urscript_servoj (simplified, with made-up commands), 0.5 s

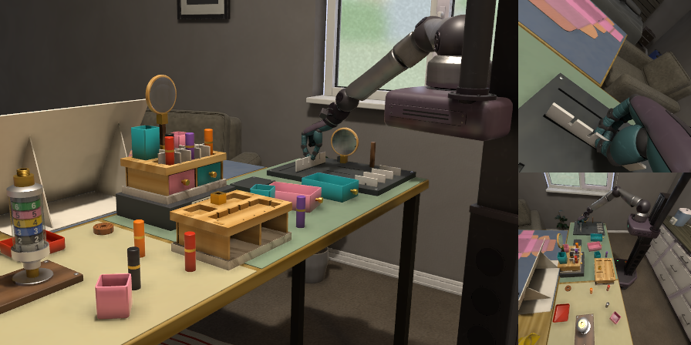R joints 47 87 45 62 -41 15 -26, 696 -191 41, 4 1 -100, 97 22 4, 0, tips 15 40 124, 23 55 125, 6 55 125, -10 40 60, -21 39 54. Torso joints 842. Base. Camera -621 1188 452, 73 -64 -24, -65 -76 1
servoj([0.8125, 1.5242, 0.7855, 1.0759, -0.7241, 0.2646, -0.4599])
rq_move(255)
set_thumb([0.015, 0.040, 0.124])
set_index([0.023, 0.055, 0.125])
set_middle([0.006, 0.055, 0.125])
set_ring([-0.010, 0.040, 0.060])
set_little([-0.021, 0.039, 0.054])
set_torso([0.842])
set_base([0.000, 0.000, 0.0000])

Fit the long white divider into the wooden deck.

servoj([0.8138, 1.5168, 0.7852, 1.0814, -0.7215, 0.2683, -0.4575])
set_thumb([0.016, 0.053, 0.119])
set_index([0.022, 0.049, 0.123])
set_middle([0.006, 0.048, 0.122])
set_ring([-0.010, 0.041, 0.057])
set_little([-0.021, 0.040, 0.052])
set_base([0.000, 0.000, -0.0004])
